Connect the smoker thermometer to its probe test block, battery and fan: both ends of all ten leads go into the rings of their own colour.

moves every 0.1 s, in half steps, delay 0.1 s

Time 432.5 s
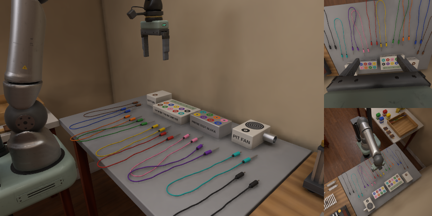C521 R494532466500600500436500577110e415473422

hold
B500496503
B500486511
B500472522
B500458531
B499448538
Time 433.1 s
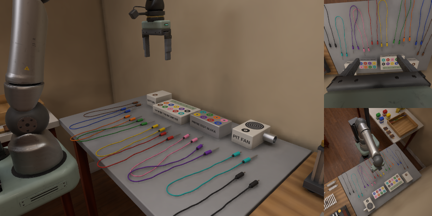C521 R496532465500600500432500574110e418473419

B496442543
B494440546
B493442544
B492448540
B492456534
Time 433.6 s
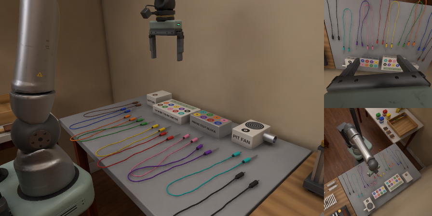C521 R505532457500600500421500562110e435473399

B493468526
B495481516
hold
hold
R496500503502488498500 B500500500
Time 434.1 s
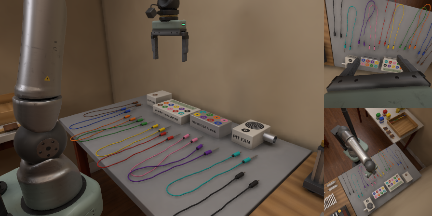C521 R507532453500600500417500556110e443473389

R493500505505474495495
R489500505510452485500
R483500510513430475493
R482498512514416466500
R484498512513412457497
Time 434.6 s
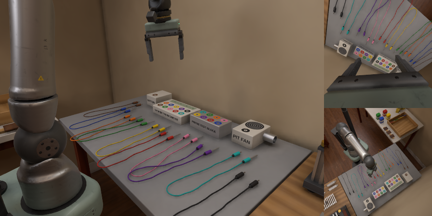C521 R504532455512599511402510516102e437472384

R484498514508412451500
R484498512503412446496
R486498514495412443500
R486496514487414444497
R484496514477416445500
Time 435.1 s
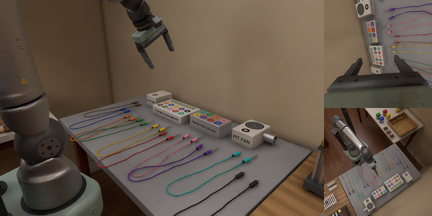C521 R500532459539585535437552442092e422470370

R482496514470416448497
R480496516464418449500
R480498516458420450495
R478498517456420450500
R475500519460424451493
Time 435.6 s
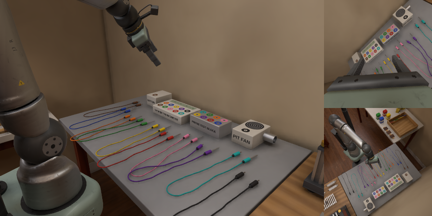C521 R495531463547577542524535409084e418471364

R473506525467436456500
R474512529476454463460
R489518525487474478460
R502522516495492493479
R507516509500500500500
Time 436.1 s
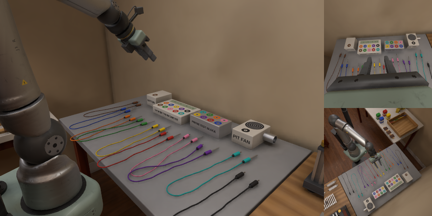C521 R490534470552572547568499426037e419471363

hold
hold
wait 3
R500502500
R500508500e498508500
R500518500e498518500
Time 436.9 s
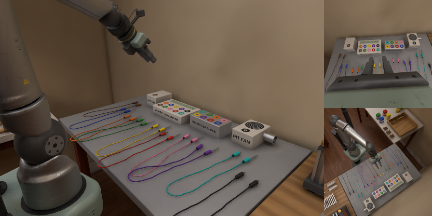C521 R490535470552572547567500426026e420471365

R502526500e498528500
R502534498e498536500
R500542500e500540500
R498548500e500540500
R500550500e500540502
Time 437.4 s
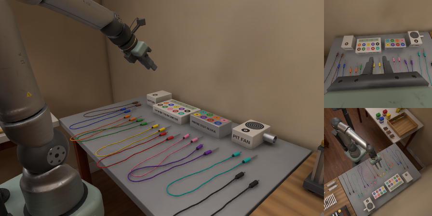C521 R491544470552572547567500426026e420479365

R500544500e500540500
R500540500e500540498
R500538500e500540498
R500540500e500540500
R500540500e500540500
